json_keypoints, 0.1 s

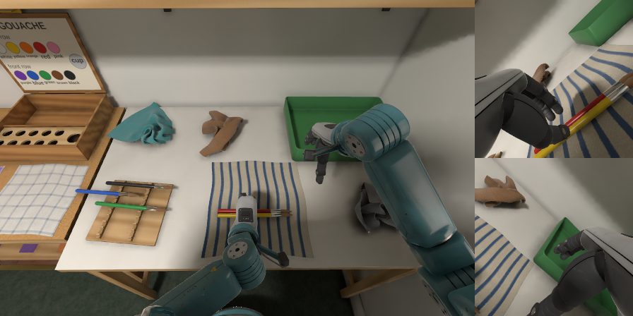R 467 -189 211, 0 0 -100, 100 0 0, 96, tips 15 -12 123, 21 106 124, 4 106 125. L 402 -28 45, 37 0 -93, -93 0 -37, 18, tips 15 -30 124, 21 -63 125, 4 -63 125. Base. Head 0 52. Camera 120 0 651, 62 0 -78, 0 -100 0
{"right": {"points": [467.0, -189.0, 330.6, 409.0, -189.0, 210.6, 525.0, -188.9, 210.6], "thumb": [15.0, -12.0, 123.1], "index": [21.2, 105.6, 124.3], "middle": [4.0, 106.3, 125.3]}, "left": {"points": [357.6, -28.2, 156.5, 384.3, -28.2, 38.0, 419.8, -28.2, 52.1], "thumb": [14.9, -30.3, 124.0], "index": [20.9, -63.4, 125.4], "middle": [3.8, -63.5, 125.2]}, "base": [0.0, 0.0, 0.000], "head": [0.000, 0.901]}

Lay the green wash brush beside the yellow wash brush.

{"right": {"points": [467.0, -188.9, 330.7, 408.9, -188.9, 210.7, 524.9, -188.9, 210.6]}, "left": {"points": [356.7, -15.1, 172.5, 382.6, -15.2, 53.7, 419.5, -15.2, 68.4], "thumb": [15.0, -30.3, 124.0], "index": [20.9, -63.6, 125.3], "middle": [3.8, -63.4, 125.2]}, "base": [0.0, -0.1, 0.000]}
